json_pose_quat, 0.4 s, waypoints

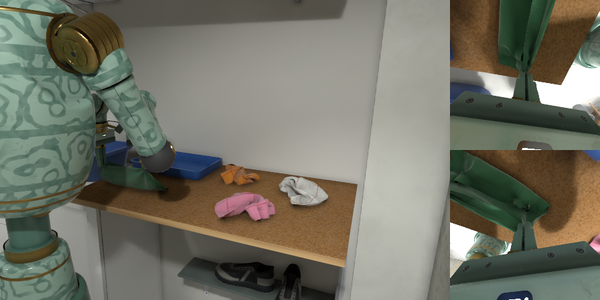R 374 -82 103, 0 0 -100, 64 -77 0, 2. L 365 112 85, 0 0 -100, -100 0 0, 3. Base. Camera -486 -799 440, 87 42 -25, 43 -90 1
{"right": {"position": [0.374, -0.082, 0.103], "rotation": [0.001, -0.940, -0.341, -0.001], "gripper": 0.002}, "left": {"position": [0.365, 0.112, 0.085], "rotation": [0.001, 0.707, -0.708, -0.001], "gripper": 0.003}, "base": [0.000, 0.000, 0.000]}

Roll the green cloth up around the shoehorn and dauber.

{"right": {"position": [0.374, -0.083, 0.103], "rotation": [0.001, -0.941, -0.339, -0.001], "gripper": 0.004}, "left": {"position": [0.364, 0.112, 0.085], "rotation": [0.002, 0.707, -0.707, 0.004]}}
